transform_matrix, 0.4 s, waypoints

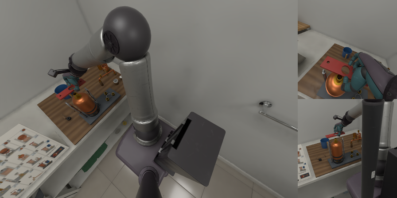R 559 64 1055, 0 37 -93, 100 1 1, 24, tips 16 21 107, 16 74 108, 6 45 63, -10 43 56, -22 42 50. Base. Camera -20 99 1547, 30 -42 -86, -81 -58 0
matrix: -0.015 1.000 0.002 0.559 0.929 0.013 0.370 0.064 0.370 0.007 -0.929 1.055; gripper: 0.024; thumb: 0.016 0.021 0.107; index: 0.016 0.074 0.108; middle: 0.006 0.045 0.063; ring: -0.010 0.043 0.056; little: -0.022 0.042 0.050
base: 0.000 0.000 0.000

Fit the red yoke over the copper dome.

matrix: -0.017 1.000 -0.007 0.539 0.926 0.018 0.377 0.074 0.377 0.000 -0.926 1.042; gripper: 0.009; thumb: 0.017 0.041 0.099; index: 0.020 0.054 0.099; middle: 0.006 0.045 0.062
